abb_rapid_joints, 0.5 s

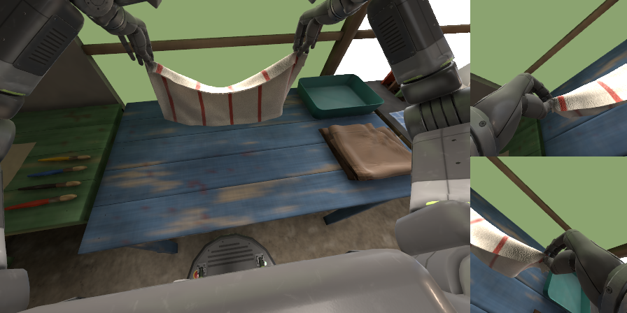R joints 88 45 -51 84 63 -84 21, 617 -285 1104, 11 1 -99, 98 14 11, 0, tips 17 46 122, 20 60 126, 4 55 124, -12 51 121, -28 53 109. L joints 95 33 -65 87 56 -88 46, 618 169 1099, 10 0 -100, -99 0 -10, 0, tips 16 -46 121, 17 -61 125, 4 -55 124, -12 -53 122, -28 -55 109. Torso joints 258. Base. Head -8 52. Camera 102 -6 1335, 55 -9 -83, -14 -99 1
T_ROB_R: MoveAbsJ [87.9,45.4,-51.0,83.6,63.0,-83.8,21.1], vmax, fine, tool0;
T_ROB_R: g_MoveTo 0.0;
T_ROB_R: Set_thumb [17.1,46.2,121.8];
T_ROB_R: Set_index [20.4,59.8,126.1];
T_ROB_R: Set_middle [4.2,55.1,124.1];
T_ROB_R: Set_ring [-12.4,50.8,121.4];
T_ROB_R: Set_little [-28.1,52.7,109.1];
T_ROB_L: MoveAbsJ [95.4,33.0,-64.5,86.6,56.1,-88.1,46.3], vmax, fine, tool0;
T_ROB_L: g_MoveTo 0.0;
T_ROB_L: Set_thumb [15.5,-45.7,121.1];
T_ROB_L: Set_index [16.7,-60.8,125.1];
T_ROB_L: Set_middle [3.7,-54.9,123.5];
T_ROB_L: Set_ring [-12.2,-52.7,121.9];
T_ROB_L: Set_little [-27.9,-54.5,109.4];
Set_torso [257.8];
Set_base [0.0,0.0,0.0];
Set_head [-7.9,52.0];

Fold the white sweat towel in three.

T_ROB_R: MoveAbsJ [87.7,45.7,-50.8,83.5,63.2,-83.6,20.8], vmax, fine, tool0;
T_ROB_R: Set_thumb [20.7,77.2,102.8];
T_ROB_R: Set_index [19.1,34.2,114.5];
T_ROB_R: Set_middle [4.8,45.8,119.4];
T_ROB_R: Set_ring [-12.4,50.7,121.5];
T_ROB_R: Set_little [-28.0,52.7,109.1];
T_ROB_L: MoveAbsJ [95.5,32.6,-64.7,86.5,55.9,-88.3,46.5], vmax, fine, tool0;
T_ROB_L: Set_thumb [20.7,-74.9,103.2];
T_ROB_L: Set_index [19.9,-36.9,115.0];
T_ROB_L: Set_middle [4.8,-47.6,120.1];
T_ROB_L: Set_ring [-12.2,-52.6,121.9];
Set_base [0.0,47.5,0.0];
Set_head [-8.1,52.0];
